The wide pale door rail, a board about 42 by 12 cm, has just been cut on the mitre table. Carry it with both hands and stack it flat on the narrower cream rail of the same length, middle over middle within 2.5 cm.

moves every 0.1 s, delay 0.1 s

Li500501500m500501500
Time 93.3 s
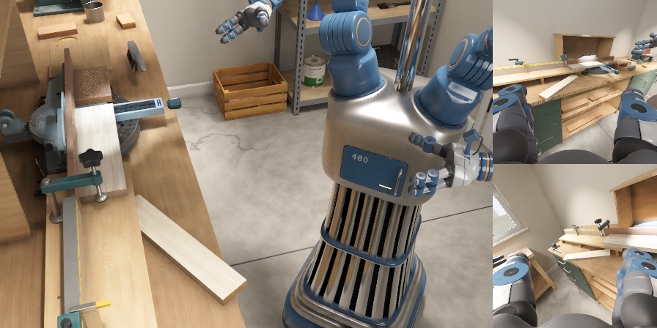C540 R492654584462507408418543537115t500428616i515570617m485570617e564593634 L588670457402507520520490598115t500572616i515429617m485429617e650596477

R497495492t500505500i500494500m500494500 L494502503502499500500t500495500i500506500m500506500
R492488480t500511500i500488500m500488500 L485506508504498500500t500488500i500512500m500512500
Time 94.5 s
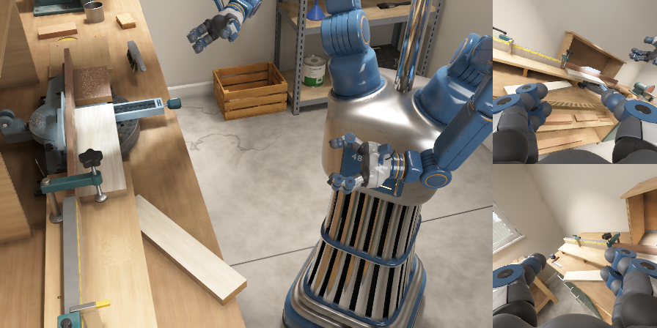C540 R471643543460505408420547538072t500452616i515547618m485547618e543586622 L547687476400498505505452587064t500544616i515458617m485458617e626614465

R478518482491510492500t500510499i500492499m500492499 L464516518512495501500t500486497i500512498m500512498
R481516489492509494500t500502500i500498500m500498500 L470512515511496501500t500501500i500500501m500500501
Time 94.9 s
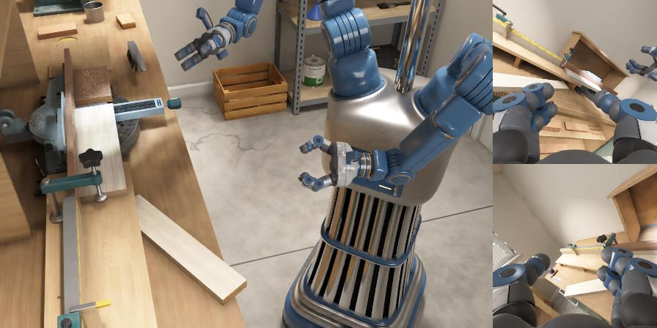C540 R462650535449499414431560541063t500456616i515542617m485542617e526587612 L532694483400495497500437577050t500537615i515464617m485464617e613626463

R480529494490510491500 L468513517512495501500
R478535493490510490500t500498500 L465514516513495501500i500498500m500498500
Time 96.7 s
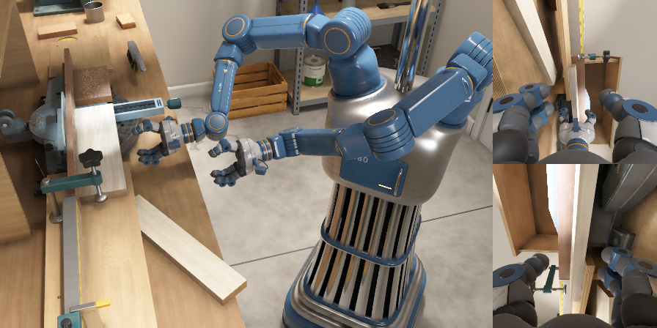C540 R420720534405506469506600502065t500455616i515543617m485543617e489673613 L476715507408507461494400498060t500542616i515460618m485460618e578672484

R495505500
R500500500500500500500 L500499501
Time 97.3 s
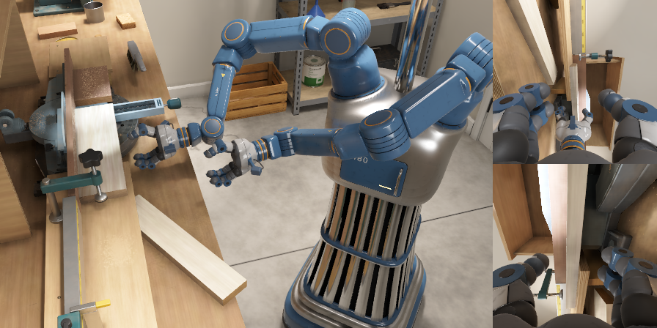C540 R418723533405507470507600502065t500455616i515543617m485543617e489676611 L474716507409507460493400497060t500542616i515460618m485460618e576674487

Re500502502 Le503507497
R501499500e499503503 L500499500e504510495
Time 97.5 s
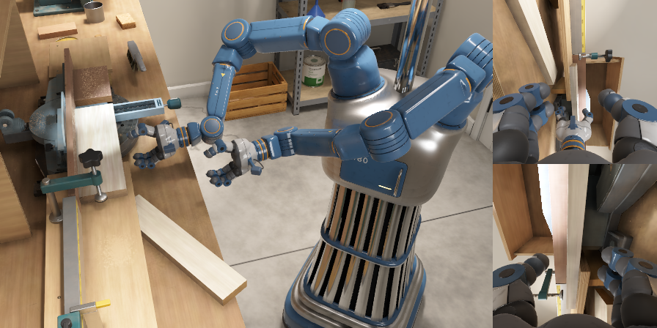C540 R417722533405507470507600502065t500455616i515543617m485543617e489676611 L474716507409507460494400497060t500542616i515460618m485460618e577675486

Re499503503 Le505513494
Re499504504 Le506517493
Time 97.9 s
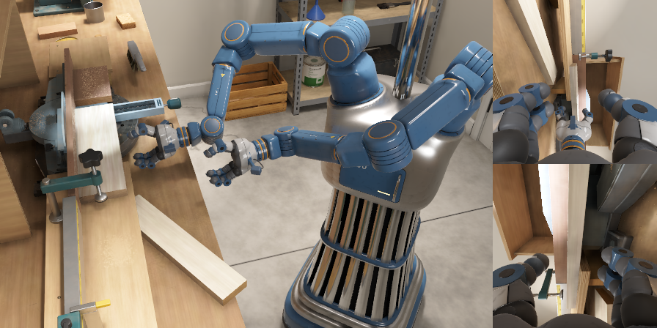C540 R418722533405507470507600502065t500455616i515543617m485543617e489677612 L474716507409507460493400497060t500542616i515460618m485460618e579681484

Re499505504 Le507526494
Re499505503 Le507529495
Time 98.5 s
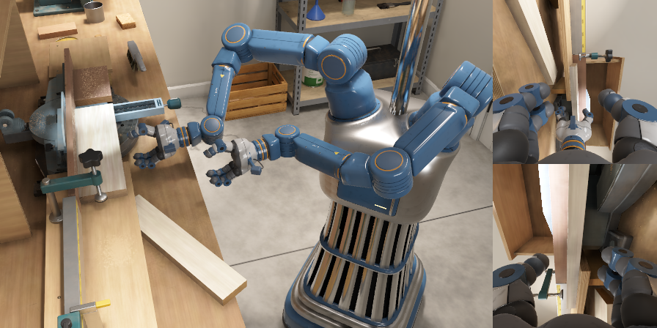C540 R418722533405507470507600502065t500455616i515543617m485543617e488681615 L474716507409508460493400497060t500542616i515460618m485460618e583699481

Re500504502 Le504525501
Re500503501 L501501500e503521502
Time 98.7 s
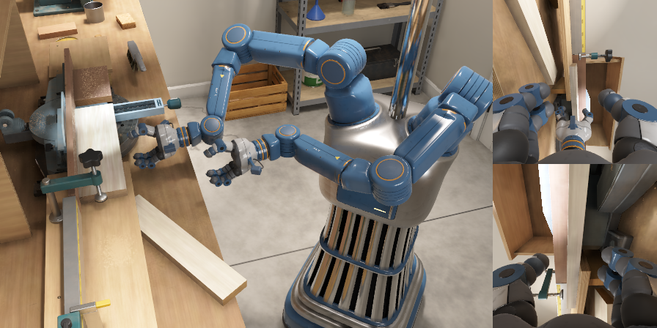C540 R418722533405507470507600502065t500455616i515543617m485543617e488682615 L474716507409507460493400497060t500542616i515460618m485460618e584705481

R500500500e500502501 Le502516502
hold
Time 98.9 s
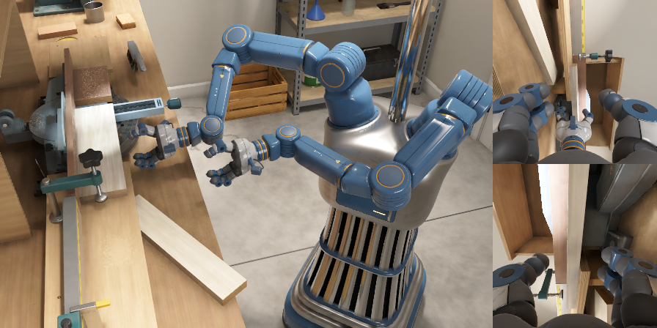C540 R418722533405507470507600502065t500455616i515543617m485543617e488682615 L474716507409507460493400497060t500542616i515460618m485460618e585710481

hold
hold
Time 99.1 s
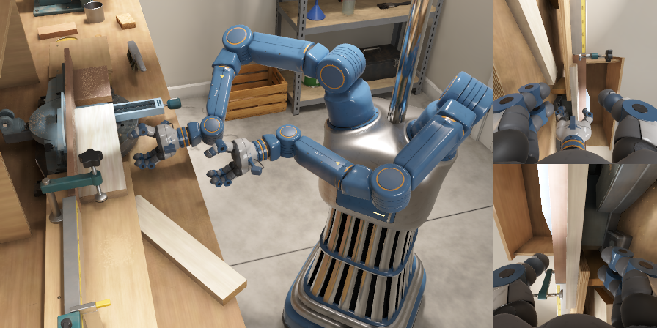C540 R418722533405507470507600502065t500455616i515543617m485543617e488683616 L474716507409507460493400497060t500542616i515460618m485460618e585712482

hold
R495499499500496500500t500502500i500498500m500498500
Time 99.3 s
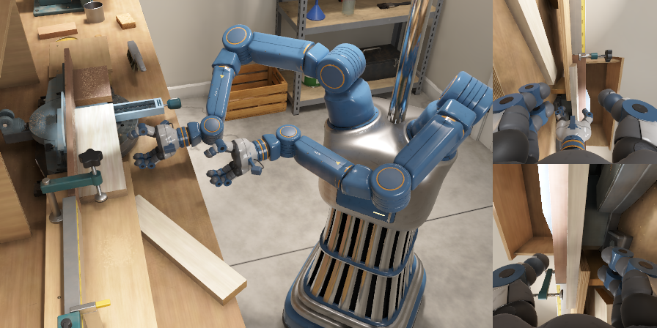C540 R418722533405507470507600502065t500455616i515543617m485543617e488683616 L474716507409507460494400497060t500542616i515460618m485460618e585712482

R488499498500492501500t500508500i500492500m500492500
R483499497499490501500t500512500i500488500m500488500
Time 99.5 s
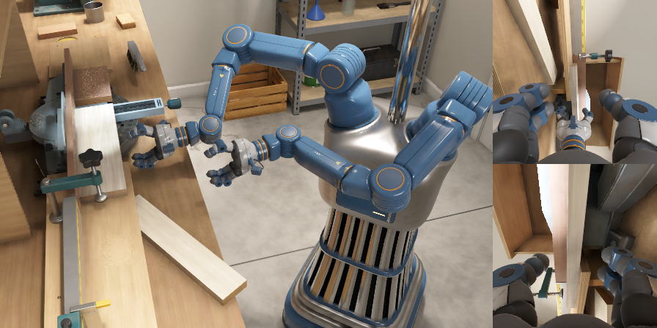C540 R416722533406507466507600502064t500456616i515543617m485543617e488682616 L474716507409507460494400497060t500542616i515460618m485460618e585712482

R479500496499488500500t500512500i500488500m500488500
R478500496500487501500t500512500i500488500m500488500
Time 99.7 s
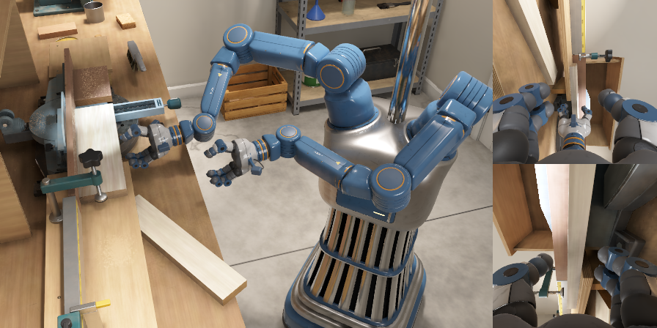C540 R412722532409506459506600502051t500462616i515536617m485536617e489682617 L474716507409507460493400497060t500542616i515460618m485460618e585712482

R479500497500488501500t500512500i500488500m500488500
R482501498500491500500t500512500i500488500m500488500
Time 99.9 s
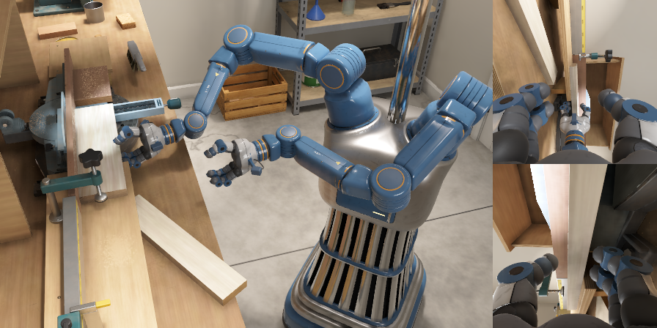C540 R407722531413505450505600503039t500468616i515530617m485530617e489683617 L474716507409507460493400497060t500542616i515460618m485460618e585712482

R486501498500494500500t500510500i500490500m500490500e498504496
R491501498500496500500t500506498i500495498m500495498e497500495
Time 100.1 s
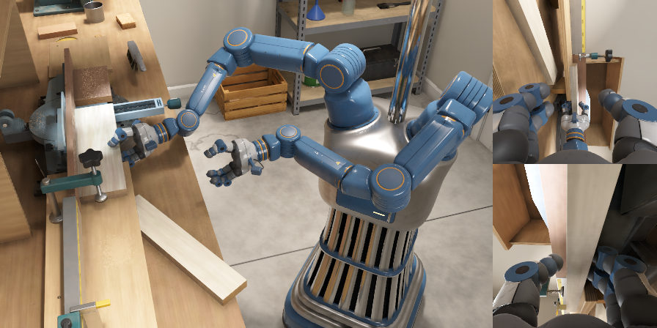C540 R403722530417505445505600503027t500475616i515524618m485524618e489685617 L474716507409507460493400497060t500542616i515460618m485460618e585712482

R494500499t500511494i500491495m500491495e497497495
Rt500517489i501487493m500487492
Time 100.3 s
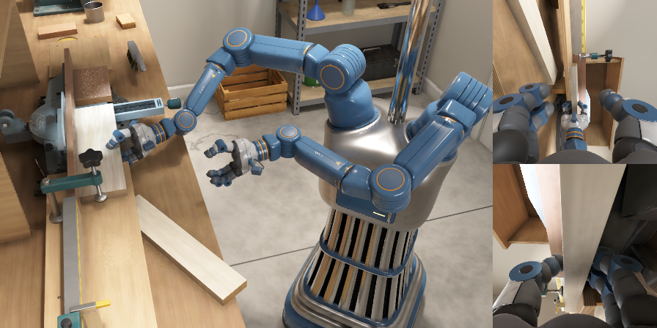C540 R402723530418506443505600503022t500477616i515522617m485522617e489685616 L475716507409507460494400497060t500542616i515460618m485460618e585712482

Rt500517488i501486493m500486492
Rt500517489m500486493
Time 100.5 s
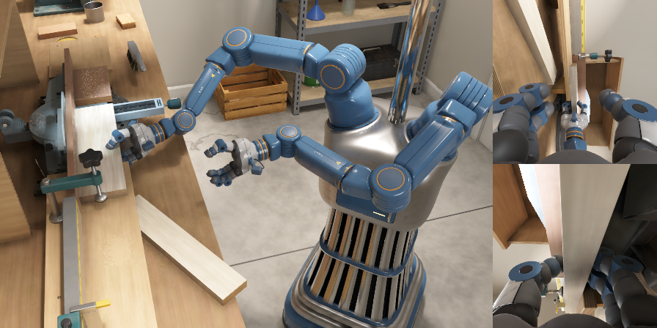C540 R402723530418506443505600503019t500479615i514521615m485521616e488684615 L474716507409507460494400497060t500542616i515460618m485460618e585712482

hold
Rt500516490
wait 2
R502500501500499501500 L497502501500501500500
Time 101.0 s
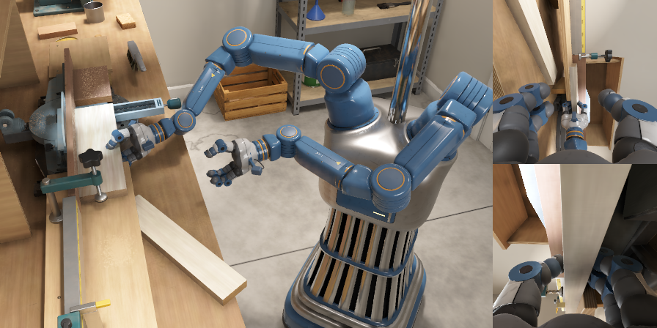C540 R402723530418506443505600503019t500479614i514521615m485521616e488684615 L474716507409507460494400497060t500542616i515460618m485460618e585712482

R509500503500498500500 L494505502
R516500506500496500500t500515491i502488494m500487493 L492507504499502500500e494495503
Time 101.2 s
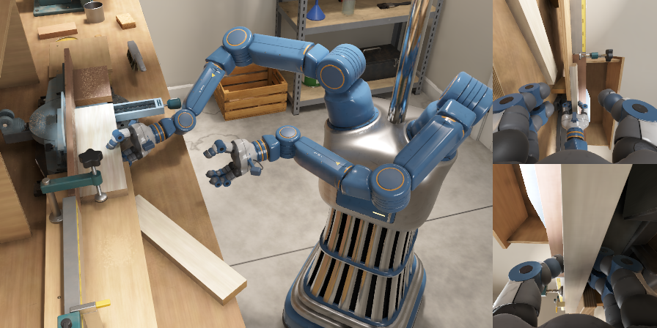C540 R402723530419506442505600504019t500479614i514520616m485520616e488684616 L473717507408507461494400497060t500542616i515460618m485460618e585712482

R521500508500494500500i502487494 L490508505499503501500e493494504
R524500509499493500500t500516490m500486493 L487508506500503501500e492492505
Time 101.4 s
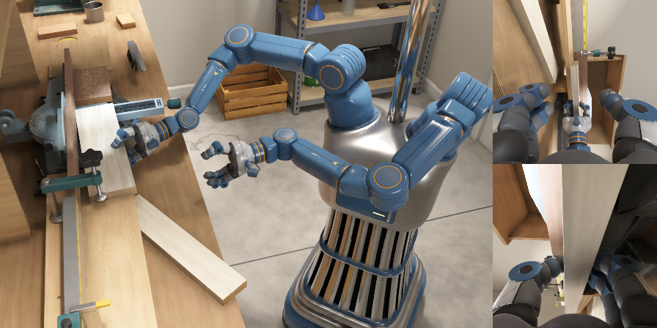C540 R406723532421506439505600504019t500479614i515521616m485520616e490684618 L472718508408507462494400498060t500542616i515460618m485460618e584711482

R527500510499493500500 L484509506500503500500e489489507
R529499511500492500500t500515491i502488494m500488494 L484507507500504500500e490492508
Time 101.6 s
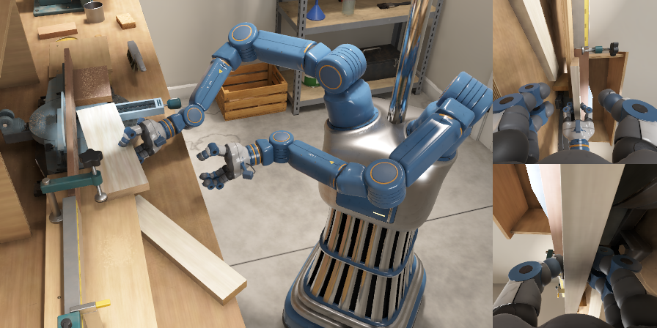C540 R411723534424506435505600504019t500479614i515520616m485520616e493684623 L468721509407506464494400498060t500542616i515460618m485460618e582710484

R529499512500492500500t500517490i501487493m499486493 L484506507500504501500e492497509
R526499510500494501500e516497518 L486504506500503501500e491496509
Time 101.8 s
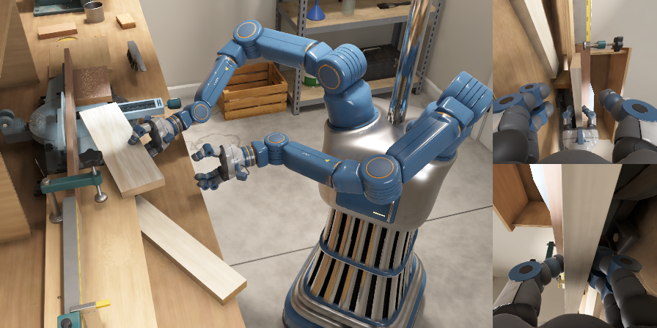C540 R417723536428507430505600504019t500479614i515520616m485520616e496684629 L464722511406506467494400498060t500542616i515460618m485460618e580708485

R521499508500495501500t500515491i501488494m499488494e510491511 L489502505500503500500e492495507
R516499505500496500500t500511494i502491496m500491496e508493508 L491500503e493492505
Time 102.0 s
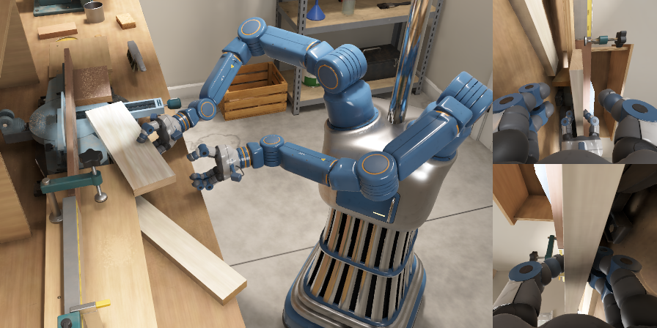C540 R423723539431506427504600505019t500479615i515521616m485521616e500684633 L461723512405505469495400498060t500542616i515460618m485460618e578707488

R511499504500497500500e506498506 L494500502e494491504
R506499502499498500500e505501505
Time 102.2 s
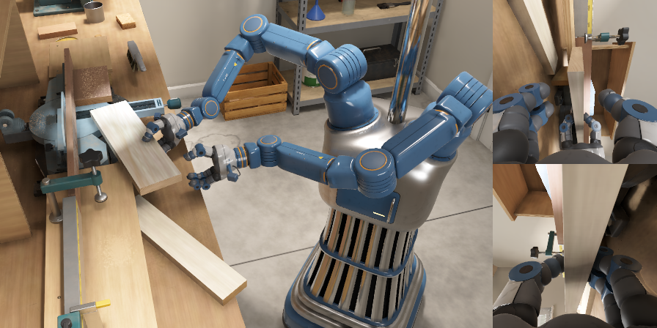C540 R426723540434507426505600505019t500479615i515521616m485521617e502682635 L459723512405505470495400498060t500542616i515460618m485460618e576705489

Rm499490495e501501501
R500499500
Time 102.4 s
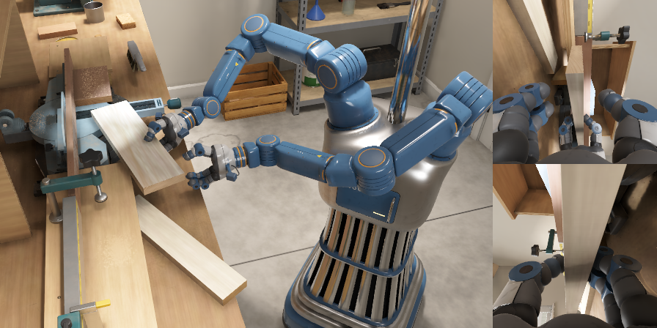C540 R427723540434506425505600504019t500479615i515521616m485521617e503682636 L459723513405505470495400498060t500542616i515460618m485460618e575704489

hold
hold
hold
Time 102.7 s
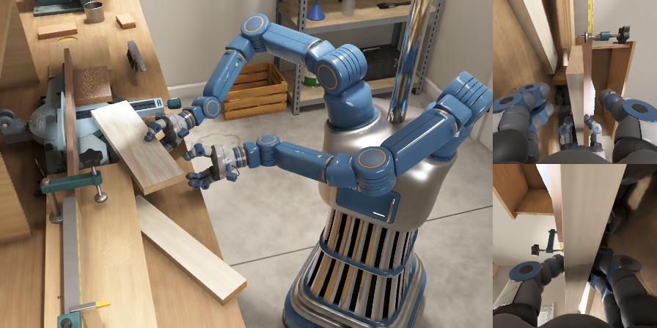C540 R426723540434506425505600504019t500479615i515521616m485521617e503682636 L459723512405505470495400498060t500542616i515460618m485460618e575704489

hold
R500498500
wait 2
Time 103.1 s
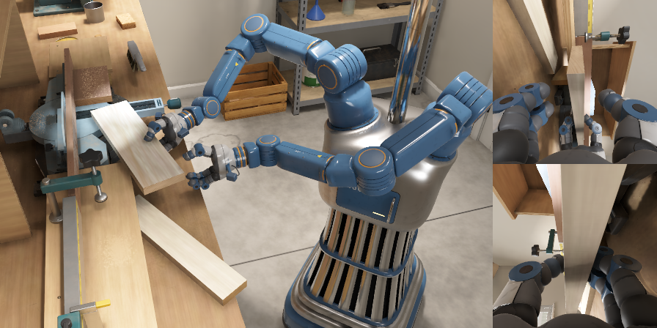C540 R426723540434506425505600504019t500479615i515521617m485521617e503682636 L459723512405505470495400498060t500542616i515460618m485460618e575704489

L495500498t500497500i500503500m500503500
L490500497500499500500t500495500i500505500m500505500
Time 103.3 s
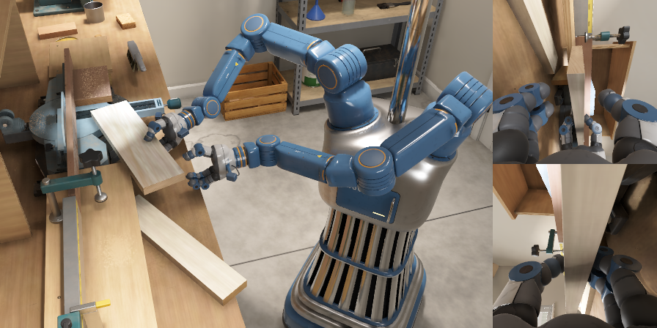C540 R426723540434506425505600504019t500479615i515521617m485521617e503682636 L459723512405505470495400498060t500542616i515460618m485460618e575704489

Rt500512494i501489495m499489495 L486499496t500495500i500505500m500505500
Rt500511494i501490495m499490495 L484500495500499500500t500494500i500505500m500505500
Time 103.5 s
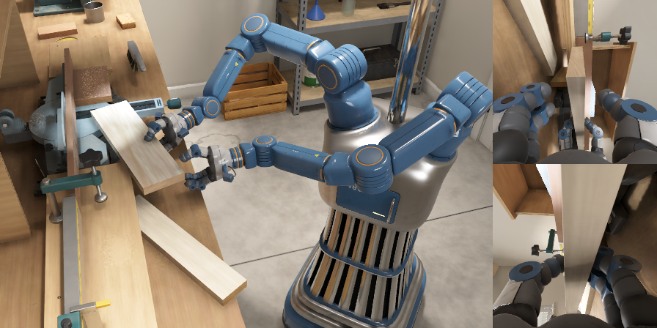C540 R426723540434506425505600504019t500479615i515521617m485521617e503682636 L456723511405505469495400498055t500539616i515462618m485462618e574704491

Rt500512494i501489495m499489495 L485500495500499500500t500494500i500505500m500505500
Rt500514492i501488494m499488494 L487500496500499500500t500494500i500505500m500505500
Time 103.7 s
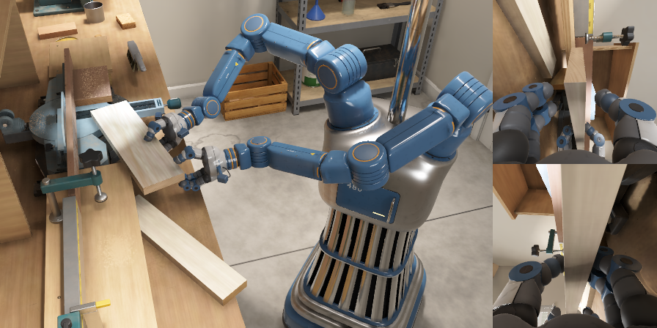C540 R426723540434506425505600504019t500479615i515521616m485521617e503682636 L452723510405505469495400498050t500537616i515464618m485464618e572703493

Rt500513492 L491499497t500494500i500505500m500505500
Rt500514492 L495499498t500494500i500505500m500505500
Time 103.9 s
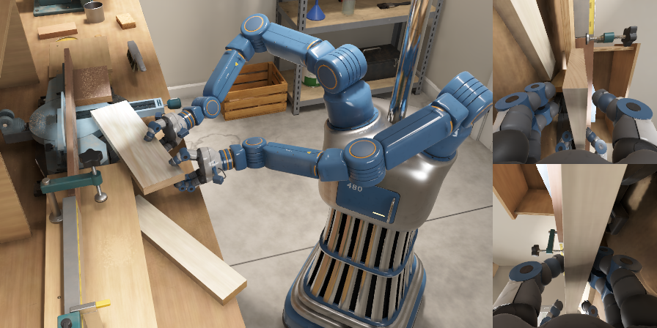C540 R426723540434506425505600504019t500479615i515521616m485521617e503682636 L449723509405505468495400498044t500533616i515467618m485467618e570703496

Rt500513492 L498499499t500494500i500506500m500506500
Lt500494500i500506500m500506500
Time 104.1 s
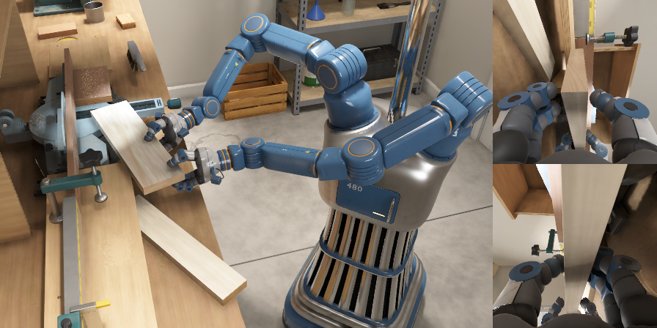C540 R426723540434506425505600504019t500479615i515521616m485521617e503682636 L449723509405505468495400498038t500530616i515469618m485469618e570703497

Rt500515491i501486493m499486493 Lt500494500i500506500m500506500
Rt500516490i501485492m499485492 Lt500494500i500506500m500506500
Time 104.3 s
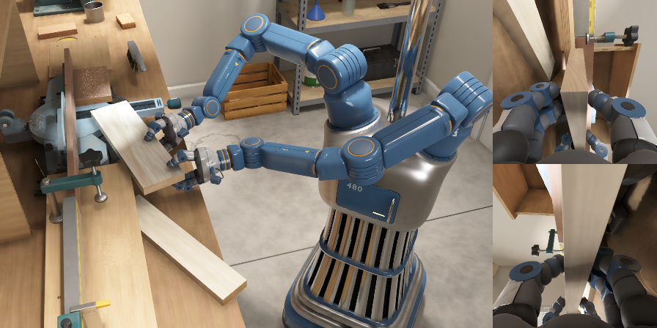C540 R426723540434506425505600504019t500479615i515521616m485521617e503682636 L448723509405505468495400498032t500527616i515473618m485473618e570703497

Lt500494500i500506500m500506500
Lt500500499i500506500m500506500
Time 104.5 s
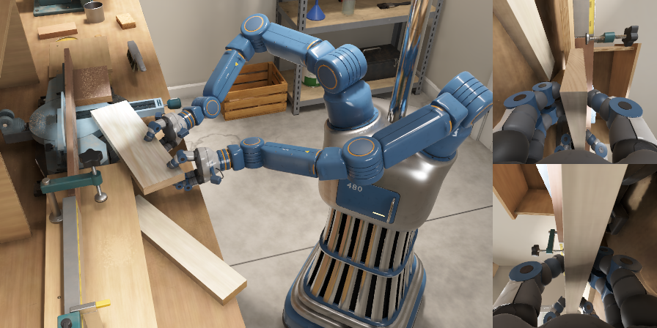C540 R426723540434506425505600504019t500479615i515521616m485521617e503682636 L448723509405505468495400498027t500524617i515475618m485475618e570703497

R501496500 L500498500t500501499i500506499m500506499
R501494500 L501496500i500506499m500506499
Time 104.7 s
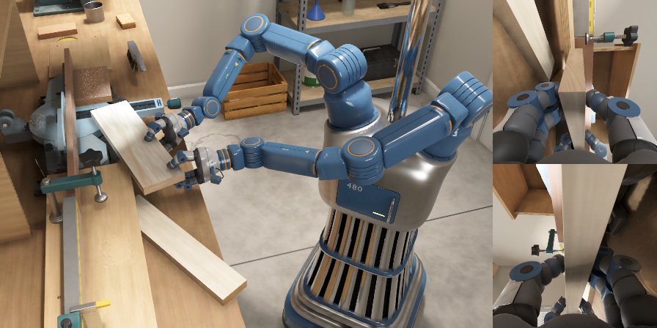C540 R426723540434506425505600504019t500479614i515521616m485521617e503682636 L448723509405505468495400498023t500524617i515478618m485478618e570703497

R501491500 L502492500i500502500e501502498
R502488500 L502489500t500490496i500505497m500505497e502506498
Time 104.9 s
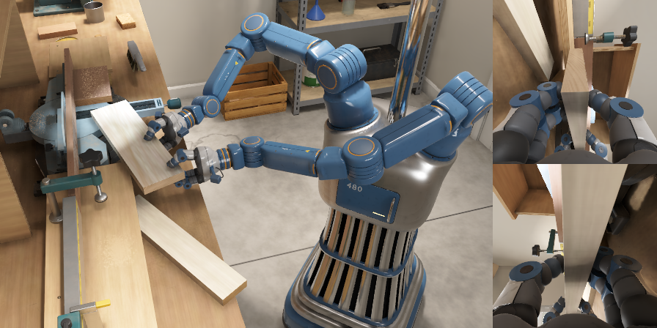C540 R426722540434507425505600504019t500479615i515521616m484521616e503681636 L449722509405506468495400498023t500526616i515481618m485481618e570702497

R504486500 L504488500t500482491i500510494m500510494e504507496
R506485500 L506489500t500477486i500515491m500514491e505507494
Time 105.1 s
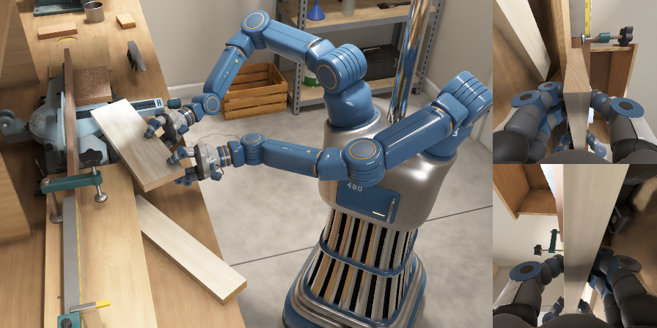C540 R427719540434507425505600505019t500479615i514521616m484521616e503679636 L449720509405506468495400498021t500525616i515481617m485482617e570703496

R507486500 L507490500t500479487m500515491e505507494
R507490500 L507493499e504506495
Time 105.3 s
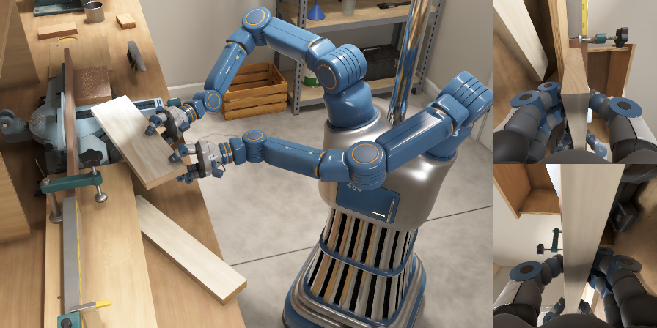C540 R428717540434507425505600505019t500479615i515521616m484521616e503676636 L450717509405506468495400498019t500523615i515481617m485482617e571705495

R504494500 L504496500
L502499500
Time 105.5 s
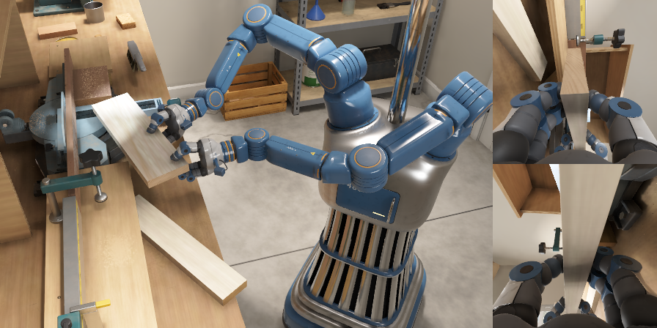C540 R429715540434507425505600505019t500479615i515521616m484521616e504674637 L451716509405506468495400498019t500523615i515481617m485482617e573706494

hold
R501498501499500501500
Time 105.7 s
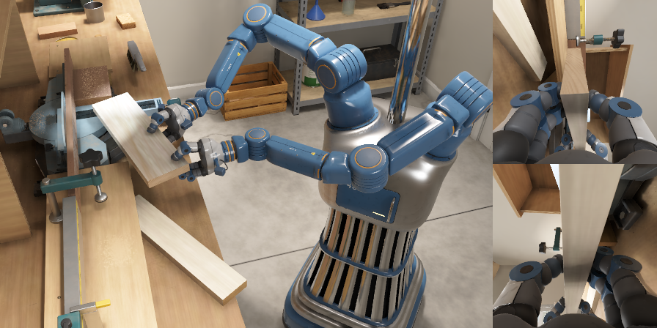C540 R429715540434507425505600505019t500479615i515521616m484521616e504674637 L451716509405506468495400498019t500523615i515481617m484482617e573706494

hold
hold
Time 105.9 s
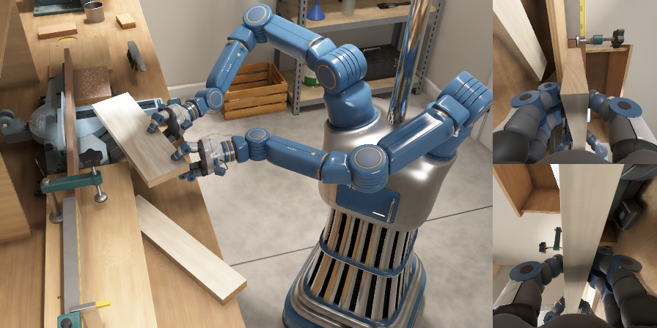C540 R430715540434507425505600505019t500479615i515521616m484521616e504674637 L452716509405506468495400498019t500523615i515481617m484482617e573706494

R505497494 L506500494
R510497487 L511499487499499500500
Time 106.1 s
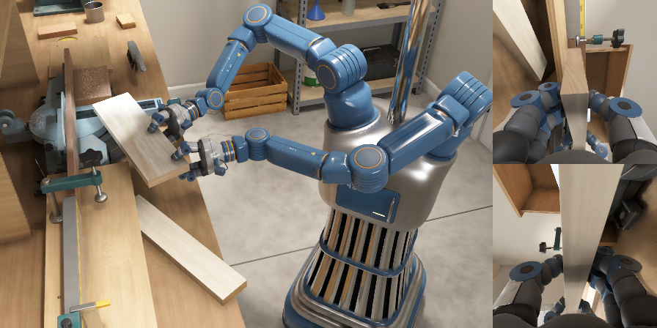C540 R430715540434506425505600504019t500479615i515521616m484521616e504674637 L452716509405506468495400498019t500523615i515481617m484482617e573706494

R517497480 L518499480
R522498475499499501500 L523499475500499500500e522508475
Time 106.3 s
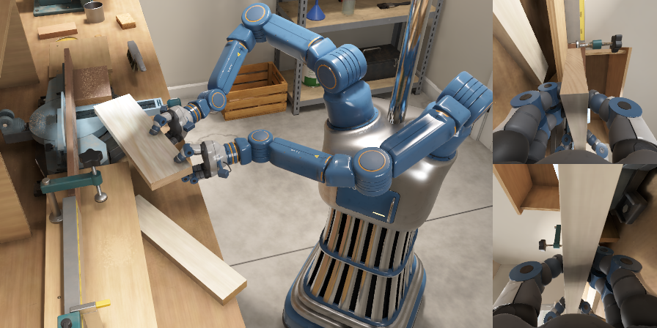C540 R433715536434506425505600504019t500479615i515521616m484521616e503673635 L455716505406505467495400499019t500523615i515481617m484482617e575706491

R527497469499498501500 L529499469500498500500e528511472
R531497464500497500500 L535499465500497501500e532509470
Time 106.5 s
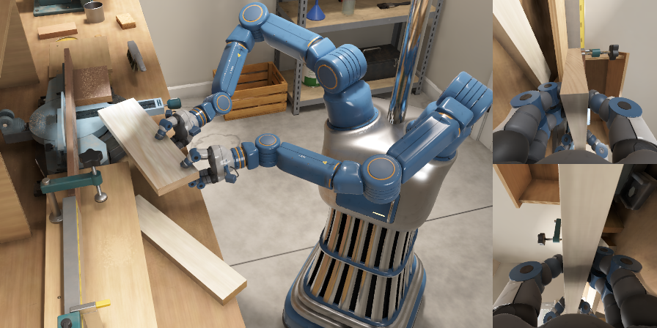C540 R438715530435506424504600504019t500479615i515521616m484521616e501671633 L460716499406506466495400498019t500523615i515481617m484482617e580708485

R534497461500496500500 L538499463500496501500e535507470
R535498461499495501500 L539500463500495500500e536506472
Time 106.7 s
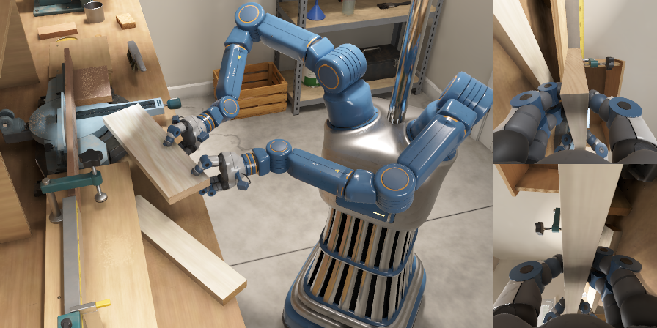C540 R445715522437507422504600505019t500479615i515521616m484521616e498670629 L468716492407505464495400498019t500523615i515481617m484482617e587710479

R535498461499495501500i502485491m500486493 L540500464500495500500e536505475
R534497460499494500500 L541499465499495500500
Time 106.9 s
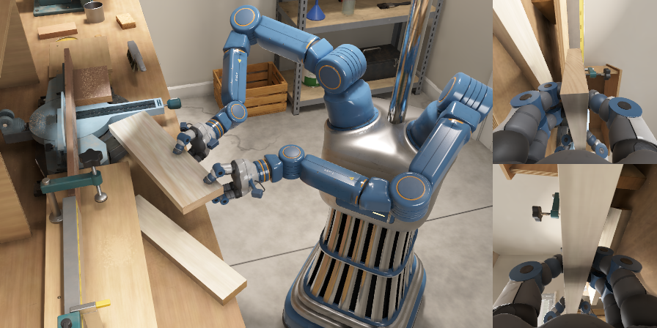C540 R453715514440506420504600505019t500479615i515521616m484521616e494670624 L477716484408505461495400498019t500523615i515481617m484482617e595711473

R535497460499494500500 L541499464499494500500e536493477
R535499460500494501500 L540500464500494500500
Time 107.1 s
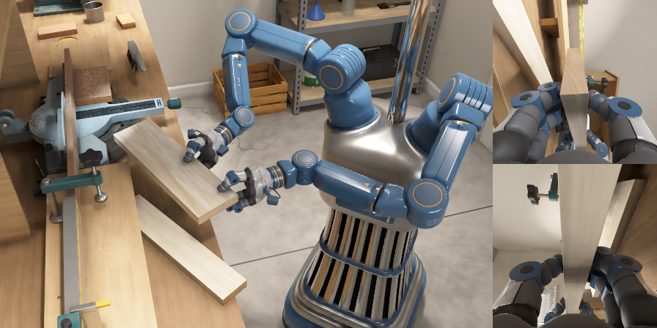C540 R461715505444506417504600505019t500479615i515521616m484521616e490671618 L487715477410505457495400498019t500523615i515481617m484482617e603711468

R534500460500494501500 L539501464500494500500
R533500459499495500500 L539503463500494500500
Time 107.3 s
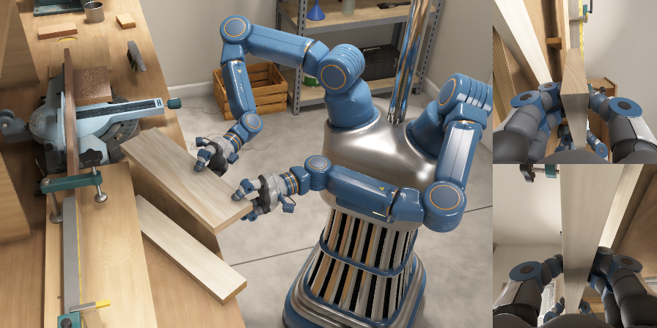C540 R468715496448506415503600505019t500479615i515521616m484521616e486673611 L495716469412506453495400498019t500523615i515481617m484482617e611709463

R533501458499496500500 L537503462500495501500e541502489
R532503458500496501500 L535505461500496500500e541503492
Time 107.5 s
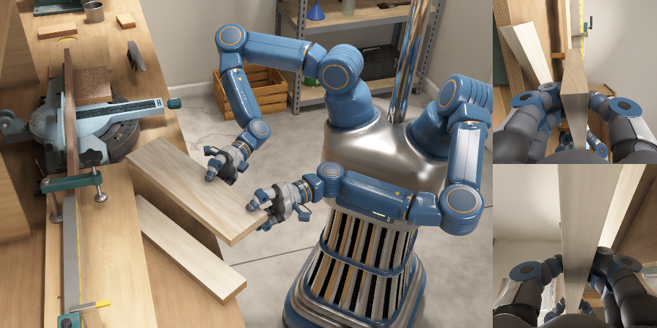C540 R476715487451506413504600505019t500479615i515521616m484521616e483675602 L504716461414506449495400497019t500523615i515481617m484482617e620708460

R529506458500497501500 L533508460500497500500e540502494
R527509458499498500500 L529511459e537501496
